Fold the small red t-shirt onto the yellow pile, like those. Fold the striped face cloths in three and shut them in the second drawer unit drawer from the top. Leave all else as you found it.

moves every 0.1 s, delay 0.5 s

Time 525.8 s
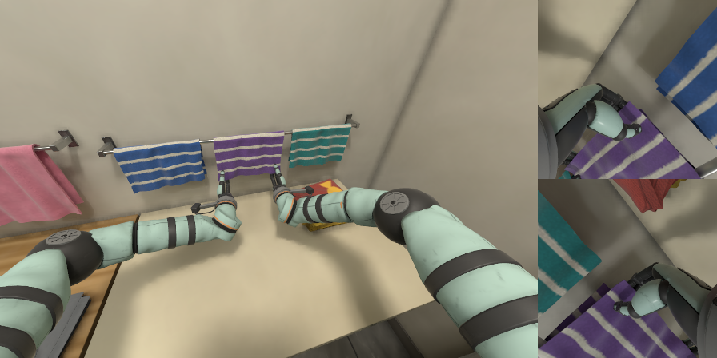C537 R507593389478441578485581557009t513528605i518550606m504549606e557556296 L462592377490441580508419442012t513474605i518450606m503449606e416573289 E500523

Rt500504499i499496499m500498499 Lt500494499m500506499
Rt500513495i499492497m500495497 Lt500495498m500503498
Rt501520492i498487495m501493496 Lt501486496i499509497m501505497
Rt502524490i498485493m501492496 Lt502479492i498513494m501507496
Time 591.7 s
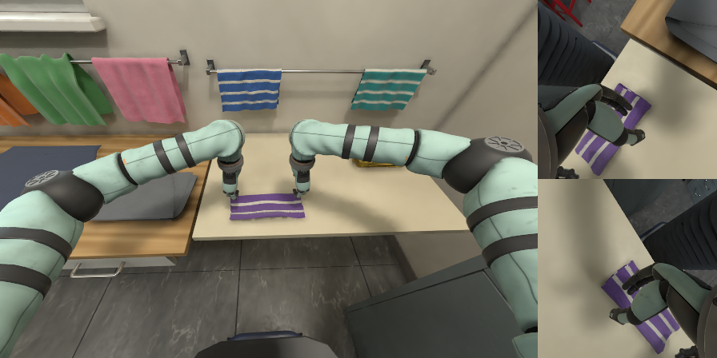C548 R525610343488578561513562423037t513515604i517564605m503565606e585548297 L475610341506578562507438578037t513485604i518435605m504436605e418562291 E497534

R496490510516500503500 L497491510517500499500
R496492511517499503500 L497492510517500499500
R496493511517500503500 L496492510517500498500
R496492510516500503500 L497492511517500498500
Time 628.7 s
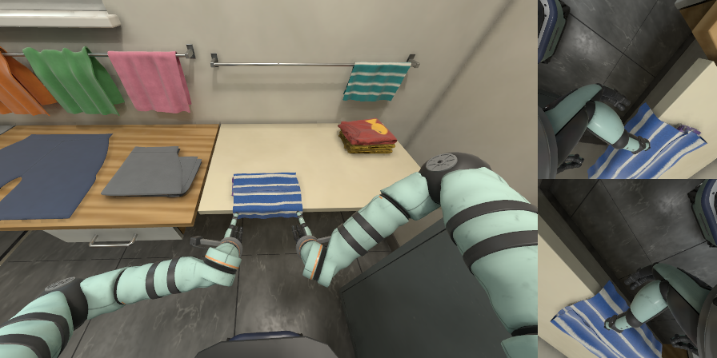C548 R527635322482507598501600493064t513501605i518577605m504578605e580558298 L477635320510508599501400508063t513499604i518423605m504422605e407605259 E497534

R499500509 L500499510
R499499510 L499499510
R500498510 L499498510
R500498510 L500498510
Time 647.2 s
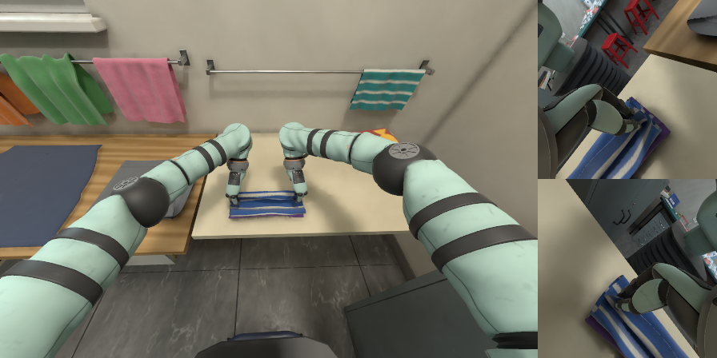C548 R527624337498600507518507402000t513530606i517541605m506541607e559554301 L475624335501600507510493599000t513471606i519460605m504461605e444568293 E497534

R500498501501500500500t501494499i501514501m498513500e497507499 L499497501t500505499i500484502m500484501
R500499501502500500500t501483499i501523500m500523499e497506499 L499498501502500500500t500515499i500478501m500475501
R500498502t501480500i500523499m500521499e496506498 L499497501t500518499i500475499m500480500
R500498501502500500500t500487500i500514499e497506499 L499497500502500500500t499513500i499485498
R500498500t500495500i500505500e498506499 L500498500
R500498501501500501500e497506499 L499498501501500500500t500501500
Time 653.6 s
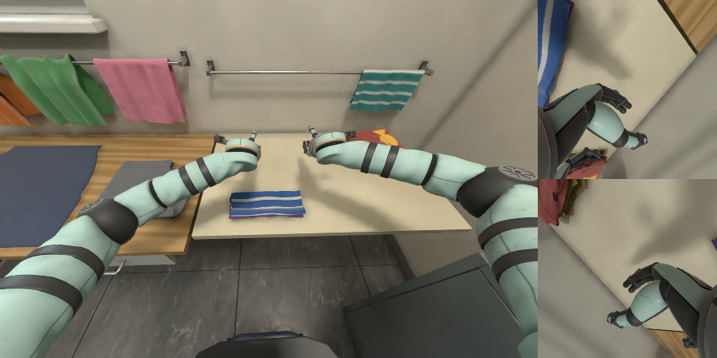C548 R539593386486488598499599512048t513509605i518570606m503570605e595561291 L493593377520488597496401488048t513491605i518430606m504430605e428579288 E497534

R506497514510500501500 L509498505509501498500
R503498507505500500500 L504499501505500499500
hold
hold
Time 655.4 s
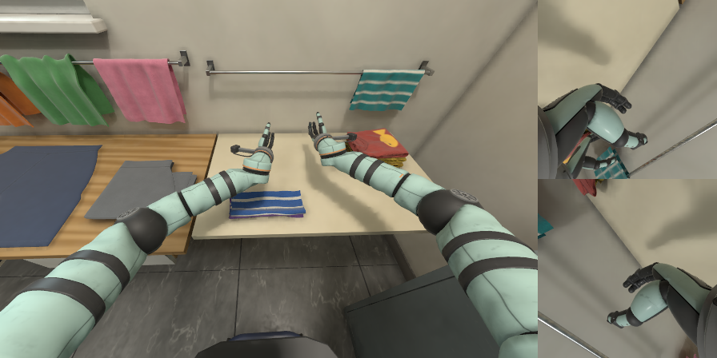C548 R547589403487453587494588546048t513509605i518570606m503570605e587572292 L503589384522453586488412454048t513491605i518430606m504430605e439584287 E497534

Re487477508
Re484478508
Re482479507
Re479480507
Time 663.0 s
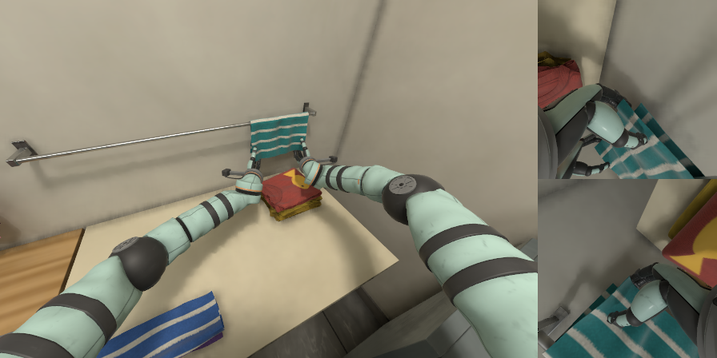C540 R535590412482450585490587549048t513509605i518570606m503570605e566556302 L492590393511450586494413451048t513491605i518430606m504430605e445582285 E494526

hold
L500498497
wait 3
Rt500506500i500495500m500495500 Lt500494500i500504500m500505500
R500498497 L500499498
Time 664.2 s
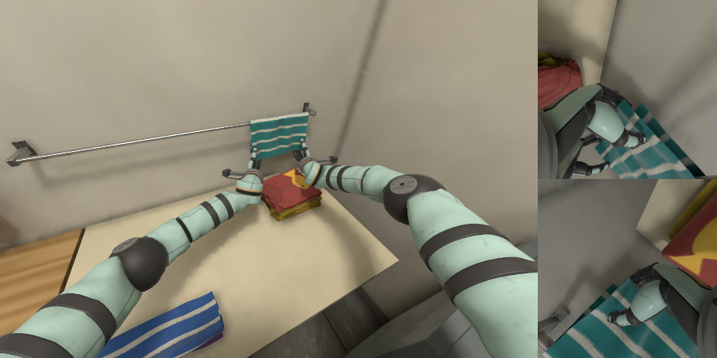C540 R535590412482450585490587549041t513513605i518566606m503566605e566556302 L492590393511450586494413451041t513488605i517433606m504433605e445582285 E494526

R500498497t500505500i500494500m500495500 L500499497t500496500i500506500m500505500
R500499497t500505500i500494500m500495500 L500499497t500496500i500506500m500505500
Rt500505500i500494500m500495500 L500499498t500495500i500506500m500505500
R499499498t500505500i500494500m500495500 L500499498t500495500i500507500m500505500
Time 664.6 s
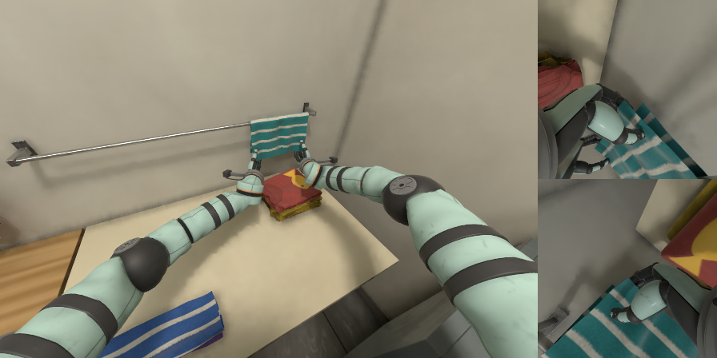C540 R535590412482450585490587549030t513517605i518560606m503560605e566557302 L492591393511450586494414450031t513483605i517440606m504439605e445582285 E494526

Rt500505500i500494500m500495500 L500499498t500495500i500507500m500505500
R500499498t500505500i500493500m500495500 L500499498t500495500i500507500m500505500
Rt499506500i500493500m500495500 Lt500495500i500507499m500505500
Rt499506500i500493499m500495500 L500498498t500495500i500507499m500505500
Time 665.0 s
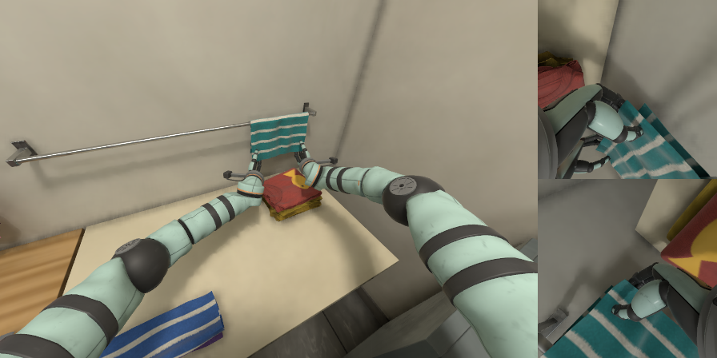C540 R535591412482450585490587549018t513523605i518553606m503554605e566557302 L493591392511450586494414450020t513479605i517447606m504445605e446583285 E494526

R499498497t500506500i500493498m500495500 Lt500495500i500506498m500505500
Rt500506500m500495500 Lt500494500m500505500
Rt500508499m500494499 Lt500493500i500504499m500505500
Rt500504499m500494500 Lt500492499m500505500
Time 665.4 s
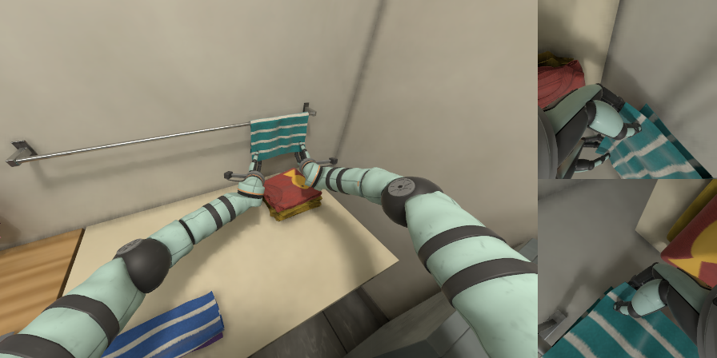C540 R536591412482450585490587549006t513529605i518545606m503548605e566557302 L493592392511450586494414450006t513473605i517455606m504451605e446583285 E494526

Rt501510497i499494498m500498499 Lt500491499m500505500
Rt502518494i498489495m501496497 Lt500490497m500502498
Rt502525491i497485493m501494496 Lt501482494i498510496m500505497
Rt502525490 Lt502475490i498514493m501508495
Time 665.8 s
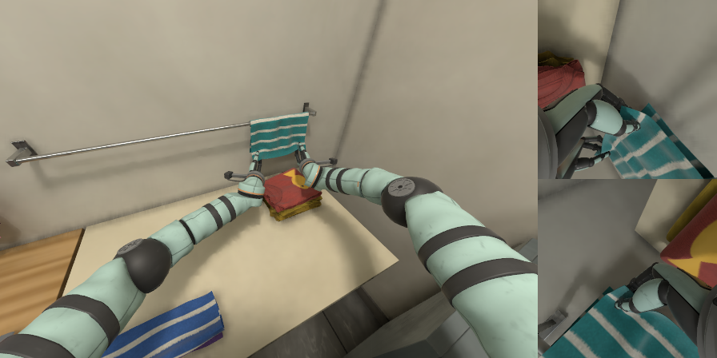C540 R535591412482450585490587549000t512531606i519542605m503543606e566557302 L493592392511450586494414450000t513469606i518458605m504457606e446583285 E494526

Ri496485493 Lt503474490i498515493
Li499516493
hold
hold
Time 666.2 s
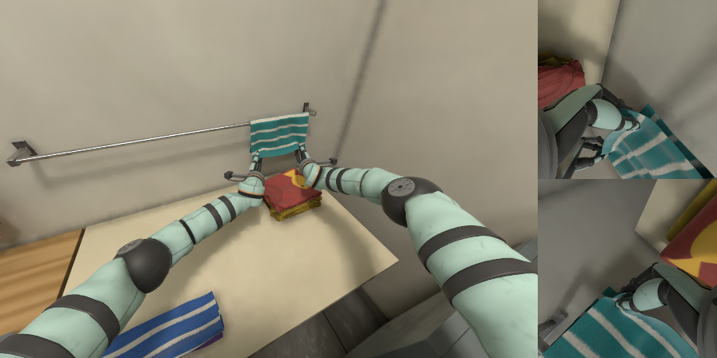C540 R535591412482450585490587549000t513533606i519541605m504542606e566557302 L493592392511450586494414450000t512468606i518457606m503459606e446583285 E494526

hold
hold
R501494495 L501495494
R503490491 L503491490
R504485487500501500500 L504485486
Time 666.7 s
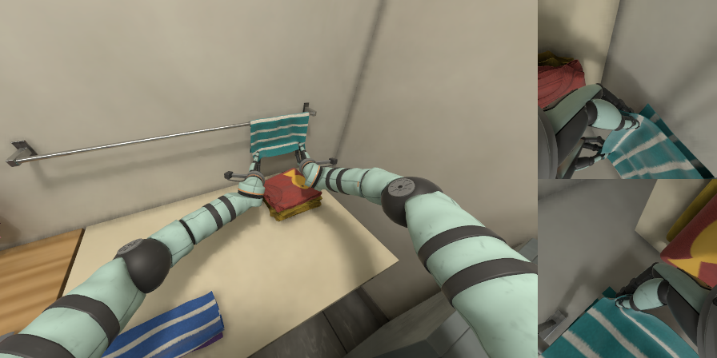C540 R535591412482450585490587549000t513533606i519541605m504542606e566557302 L493592392511450586494414450000t513467606i518458606m506459606e446583285 E494526

R505482484 L504481483
R505479485 L504479483
R504478487 L504478485
R503477489 L503477488500500499500
R502475490499500500500 L501476490499500499500
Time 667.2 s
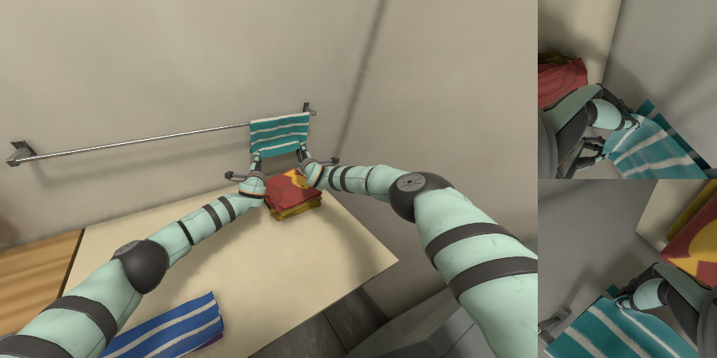C540 R537588409483450585490587549000t513533606i519541605m504542606e570552301 L495589389511450586494413450000t513467606i518458606m506459606e443584284 E494526

R500474491 L500475491498500500500
R499474492498499500500 L499474492
R499474493 L498474493499499500500
R498473494498500499500 L497474494498500500500
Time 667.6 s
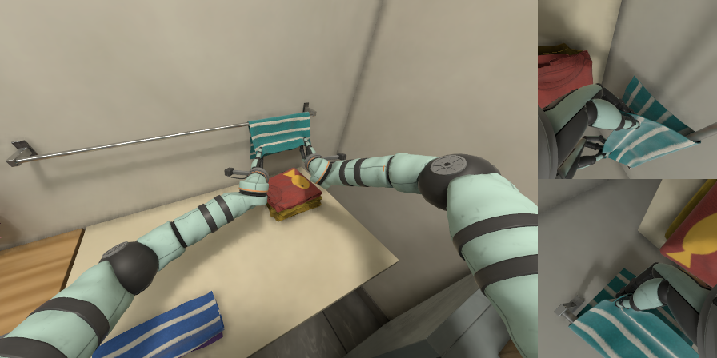C540 R539580404483450585490587549000t513533606i519541605m504542606e577542300 L496580383511450586494413451000t513467606i518458606m506459606e439584285 E494526

R497474495498500499500 L497474495498500500500
R497473496498500499500 L496474496498500500500
R496473496497500500500 L495473496497500501500
R495473496496500500500e493483496 L494473497496500501500
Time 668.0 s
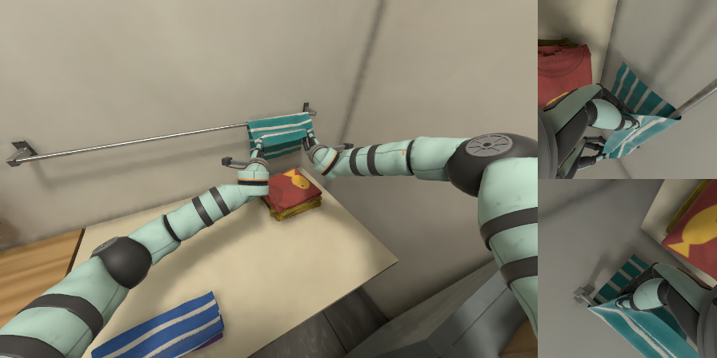C540 R539569401482453586490588546000t513533606i519541605m504542606e580533297 L496569380510453587494412453000t513467606i518458606m506459606e437581286 E494526

R495473496496500499500e494485496 L494473498496500500500
R495475497496500499500e494487496 L494475498497500500500
R496479497497500499500e495490497 L495479498497500500500
R497484497498500499500e494492498 L496485499
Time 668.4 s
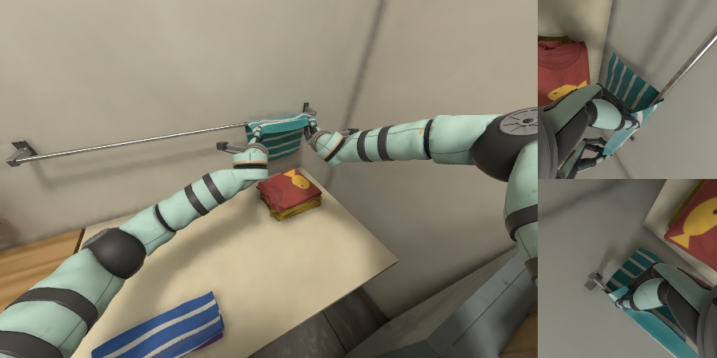C540 R538558399482456588491590543000t513533606i519541605m504542606e580523294 L495559379511457589495410457000t513467606i518458606m506459606e436575287 E494526

R498491498e494497500 L497492499
Re496502502 L498497499
hold
hold
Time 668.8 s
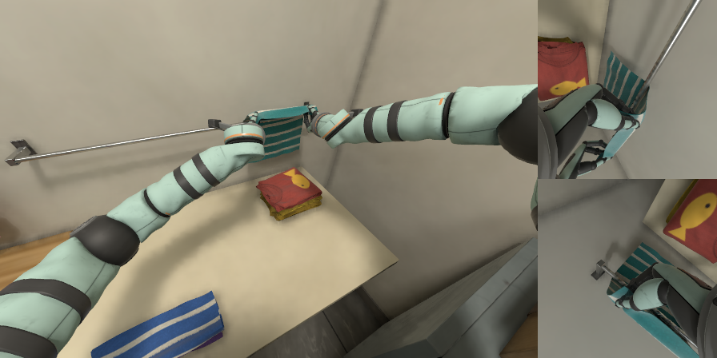C540 R536549398481462590492592537000t513533606i519541605m504542606e579516291 L493549378511462592495408462000t513467606i518458606m506459606e435569289 E494526

hold
hold
hold
hold
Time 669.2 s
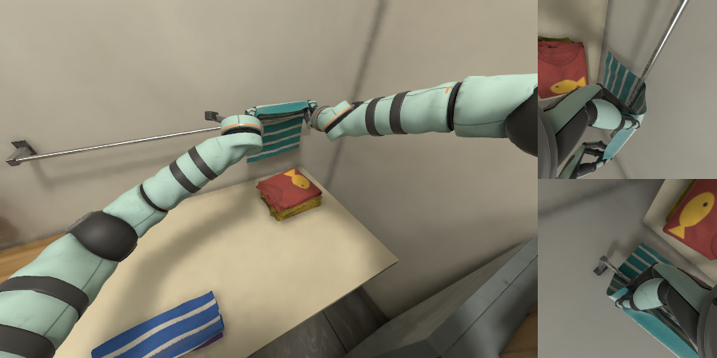C540 R535547398481463591492593536000t513533606i519541605m504542606e578514290 L492547379511462592495407462000t513467606i518458606m506459606e435568289 E494526

hold
hold
hold
hold
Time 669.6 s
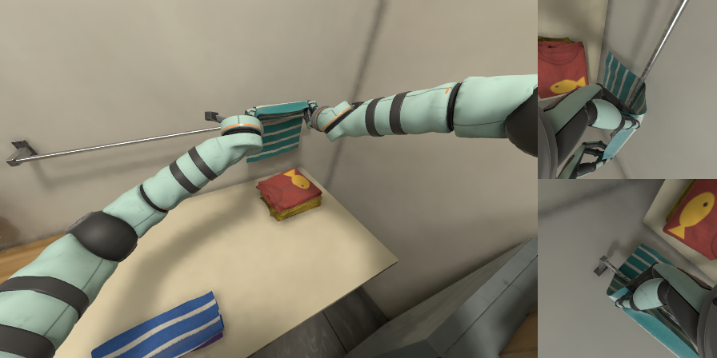C540 R535547398481463591492593537000t513533606i519541605m504542606e578514291 L492547379511462592495408462000t513467606i518458606m506459606e435568289 E494526

hold
hold
hold
hold
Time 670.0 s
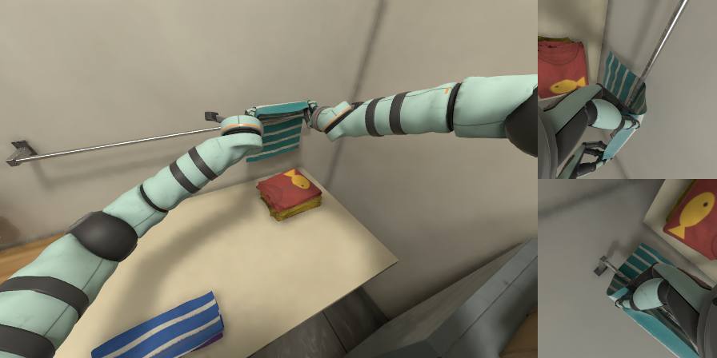C540 R535547398481463591492593537000t513533606i519541605m504542606e578514291 L492547379511462592495408462000t513467606i518458606m506459606e435568289 E494526

B497501502
B489502508
L499497496500500500500 B477504516
B466506524
B457508530
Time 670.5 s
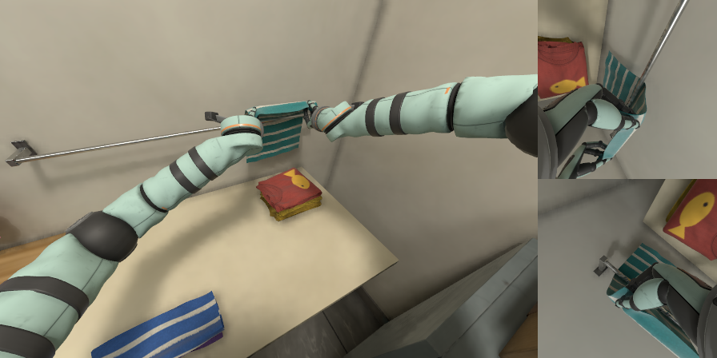C540 R535547398481463591492593537000t513533606i519541605m504542606e578514291 L492547379511462592495408462000t513467606i518458606m506459606e435568289 E494526

B449510535
B442510540
B438510543
B437511544
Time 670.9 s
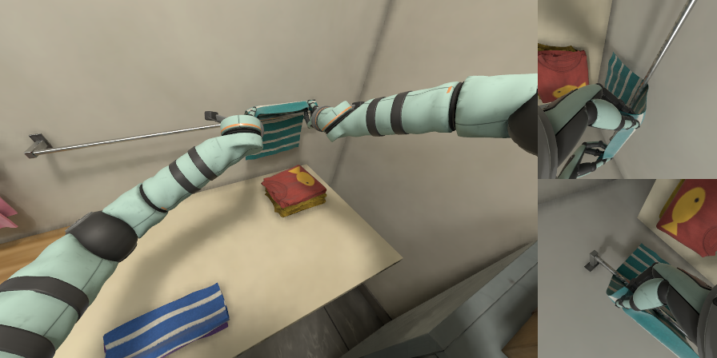C540 R535547397481463591492593536000t513533606i519541605m504542606e578513288 L492547377511463592495407463000t513467606i518458606m506459606e434568287 E494526

B438511544
B440510542
B444509539
B451509534
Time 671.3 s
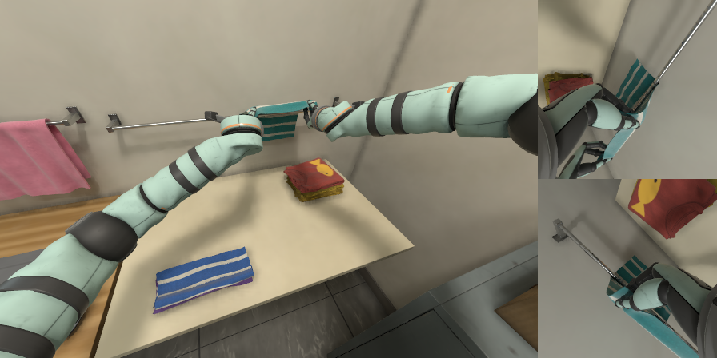C540 R536547398481463591492593536000t513533606i519541605m504542606e579514290 L492547378511462592495407463000t513467606i518458606m506459606e435568289 E494526

B460508528
B470506521
B481503513
L501500502 B493501505
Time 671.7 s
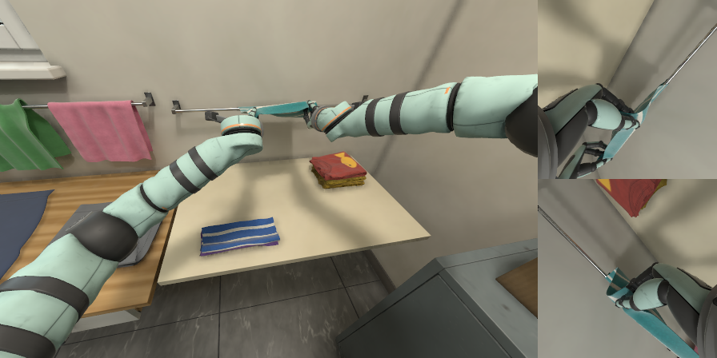C540 R536547399481463591492593537000t513533606i519541605m504542606e579515291 L492547379511462592495407462000t513467606i518458606m506459606e435568290 E494526

hold
hold
hold
hold
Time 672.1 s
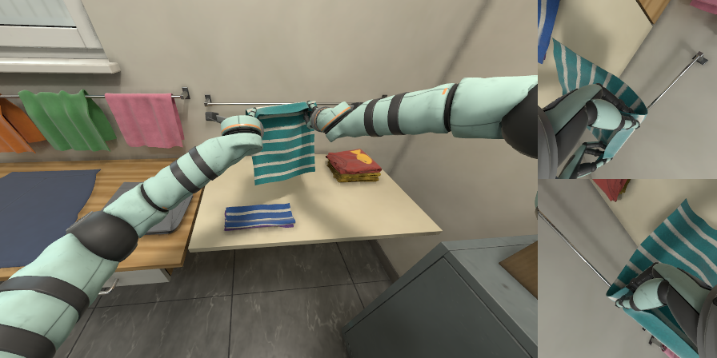C539 R536547399481462591493593537000t513533606i519541605m504542606e578515293 L492547379511462592495408462000t513467606i518458605m506459606e436568291 E494526

hold
hold
hold
hold
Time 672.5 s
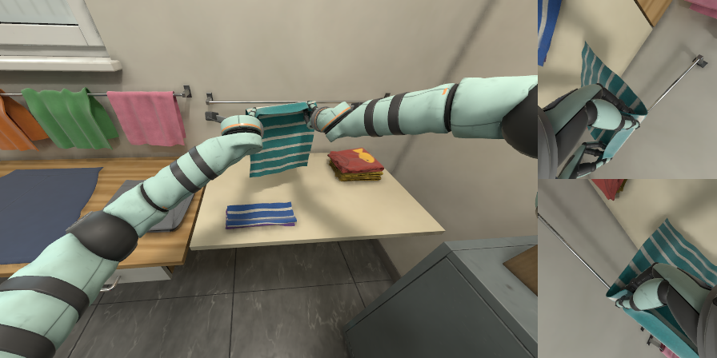C540 R535547398481463591492593536000t513533606i519541605m504542606e578514290 L492547379511463592495407463000t513467606i518458605m506459606e435568289 E494526

hold
hold
E500501
E504512
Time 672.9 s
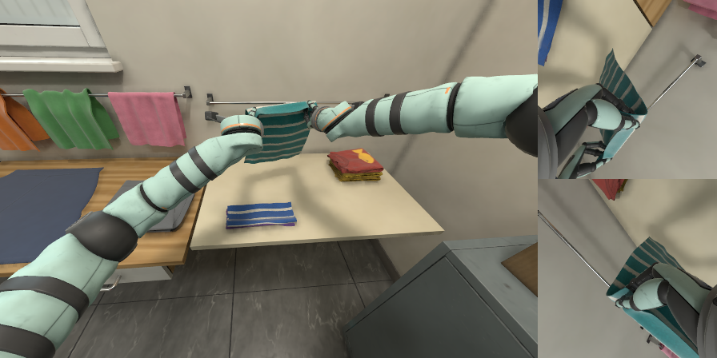C540 R535547398481463591492593537000t513533606i519541605m504542606e578514291 L492547379511462592495407463000t513467606i518458605m506459606e435568290 E494526

E509528
E512537
E510530
hold
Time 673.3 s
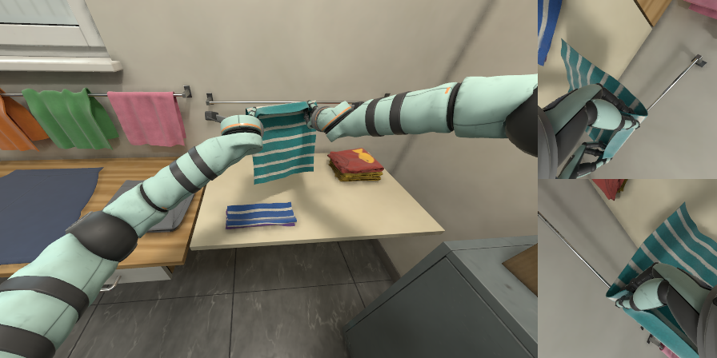C540 R535547398481463591492593537000t513533606i519541605m504542606e578514291 L492547379511462592495407463000t513467606i518458605m506459606e435568289 E494526

hold
hold
hold
hold
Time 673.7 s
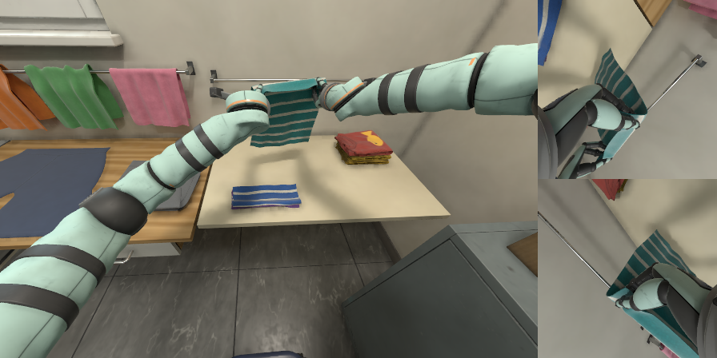C547 R542544398485463592494593537000t513533606i519541605m504542606e581512289 L498544380515462591494407463000t513467606i518458605m506459606e437565293 E497533

hold
hold
hold
hold
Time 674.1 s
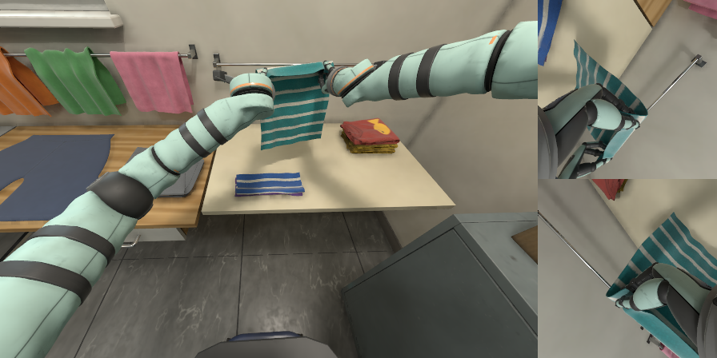C548 R544544398485463592494593537000t513533606i519541605m504542606e581511288 L499544380516462591493407463000t513467606i518458605m506459606e438565294 E497534

hold
hold
hold
hold
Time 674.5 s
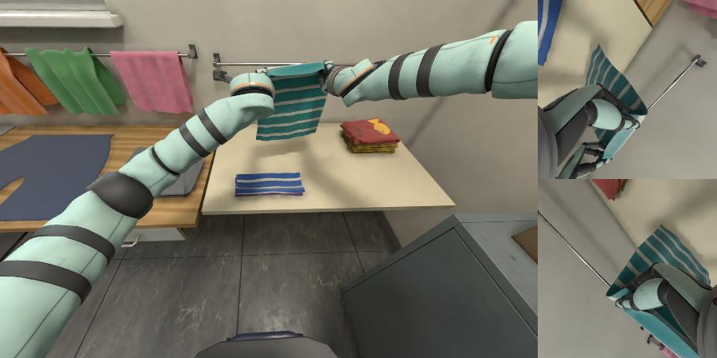C548 R544544398485463592494593537000t513533606i519541605m504542606e581511288 L499544380516462591493407463000t513467606i518458605m506459606e438565294 E497534

hold
hold
hold
hold
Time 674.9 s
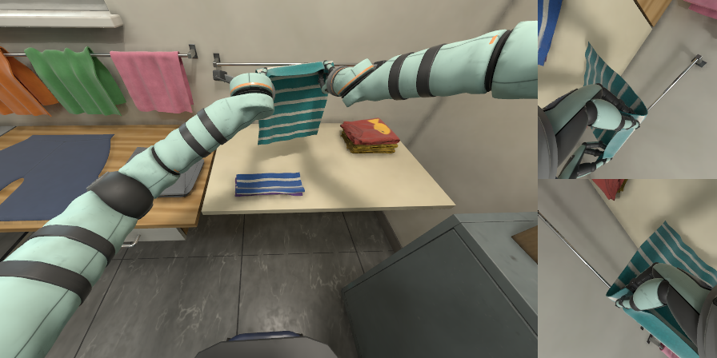C548 R544544398485463592494593537000t513533606i519541605m504542606e581511288 L499544380516462591493407463000t513467606i518458605m506459606e438565294 E497534

hold
hold
R498499494 L497499495
R497499488499500500500e505501499 L496499491499500500500
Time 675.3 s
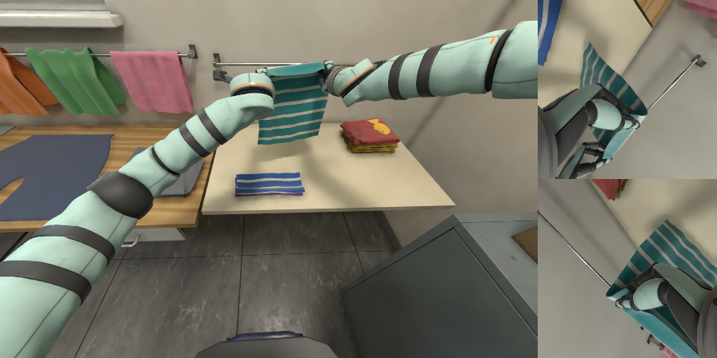C548 R544544398485463592494593537000t513533606i519541605m504542606e581511288 L499544380516462591493407463000t513467606i518458605m506459606e438565294 E497534

R496499483e508500497 L494499488
R495499479498501500500e506497496 L492499485498501501500
R494500477498501499500 L492500483498501501500
R493499478498500499500 L492500483498500500500
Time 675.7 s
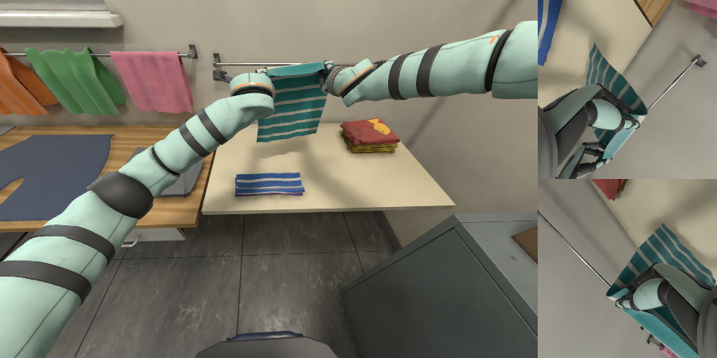C548 R543544397486463592494593537000t513533606i519541605m504542606e581511288 L499544380516462591493407463000t513467606i518458605m506459606e437565294 E497534

R494500478498500500500 L492500484498500500500
R494500478498501500500 L492501484498501500500
R494501478 L493501483498501500500
R495500478499500500500 L492501483498500501500
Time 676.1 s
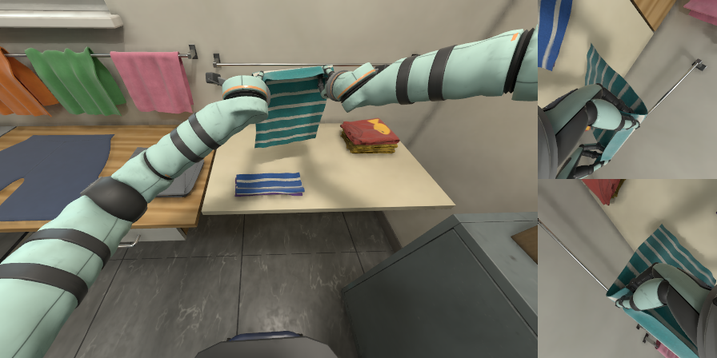C548 R541545389486465593495594534000t513533606i519541605m504542606e586509285 L496545374517465592494406466000t513467606i518458605m506459606e433567293 E497534

R495501478498500499500 L493501483498500501500
R494501478498501499500e505501498 L493500483498500500500
R495501478498501500500e506502498 L493501483498500500500
R495502478498501500500e504499497 L493501483498501500500
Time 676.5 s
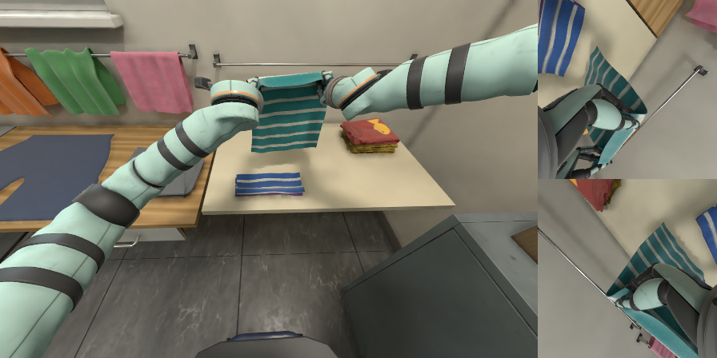C548 R539546380487468594495595532000t513533606i519541605m504542606e588506282 L493546367518468593493405469000t513467606i518458605m506459606e429570292 E497534

R494501478498501500500e500496497 L493501483498502501500
R494501478498502500500 L493501483498502501500
R494501478498503500500 L493501483498502501500
R494501478497503500500 L493502483497502500500
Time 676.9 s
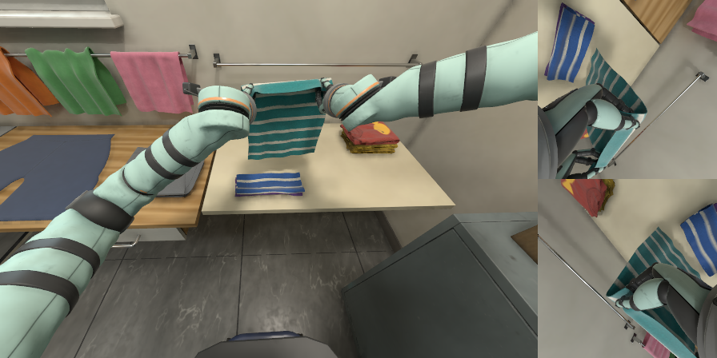C548 R537547372487471595496596529000t513533606i519541605m504542606e590505281 L490547361519471594494404471000t513467606i518458605m506459606e426572290 E497534

R495501478497503500500 L493501483497502500500
R495501478498503500500 L493501483498503501500
R494502478498503500500 L494502483498503501500
R494502479497503500500 L494502482498502501500
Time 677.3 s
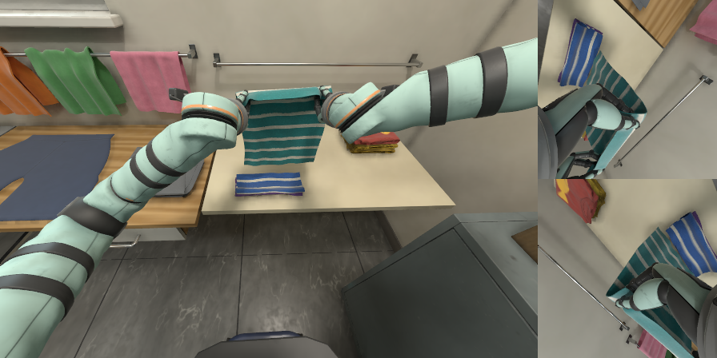C548 R535548361490474596497597526000t513533606i519541605m504542606e591502278 L487548353522474594495403475000t513467606i518458605m506459606e422575288 E497534

R495503479497502499500 L494502482497502501500e493506495
R495503478498503500500 L494503483497503500500
R495503478498503500500 L494503483498503500500
R495503478497503500500 L494503482498502501500
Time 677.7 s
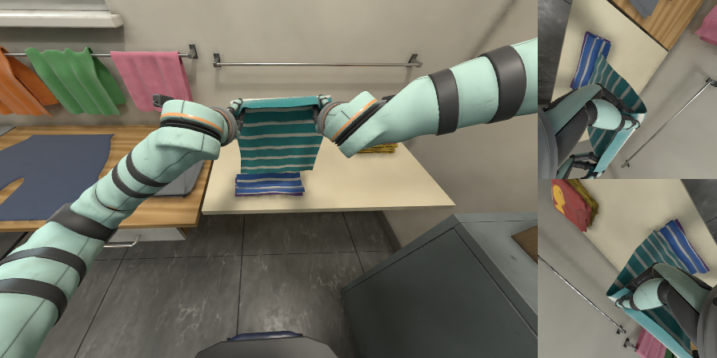C548 R533550353494477597498597523000t513533606i519541605m504542606e589500277 L485550347526478594494403478000t513467606i518458605m506459606e418576287 E497534

R496504479497503500500 L495504482497503501500
R496505479497503500500 L495505482497503501500
R496506479496503500500 L496505482497502501500
R496506479495502500500 L496506482496502501500
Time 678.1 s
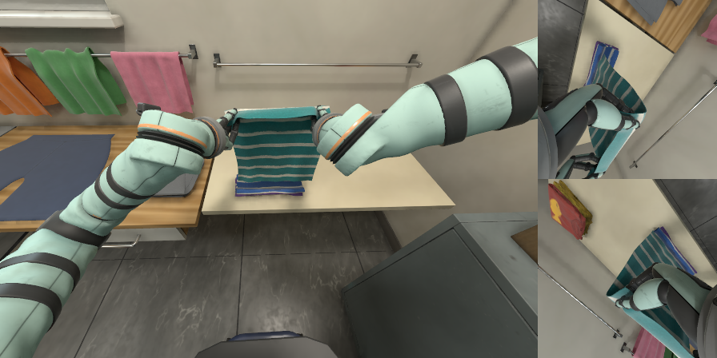C548 R530552342498481598500598519000t513533606i519541605m504542606e585496276 L482552338530482594494402483000t513467606i518458605m506459606e413579284 E497534

R497507480495501500500 L497507481495501502500e495500497
R498508480495501500500 L497508482494501502500e496499498
R498510482494501500500e490496500 L498510484494501502500e495499498
R498513485493501501500 L498513485494500503500e495499497
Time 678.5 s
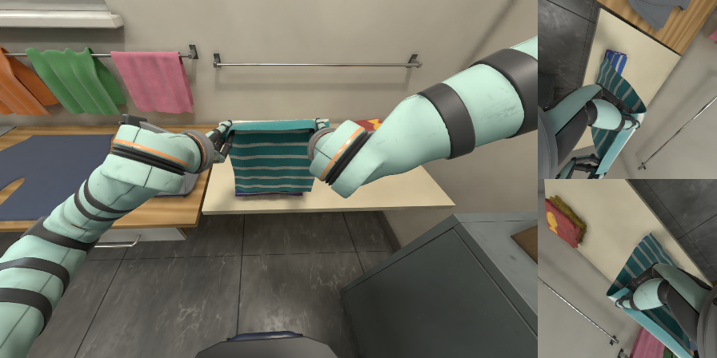C548 R528555333502486599500599514000t512533606i519541605m504542606e581493275 L480555331534486593495401487000t513467606i518458605m506459606e409579282 E497534

R499516490493501501500 L499516489493500503500e496502497
R500519494493501500500 L500518495493501502500
R501520497493500500500 L500519498494500502500
R500518499494500501500 L500518499494500503500
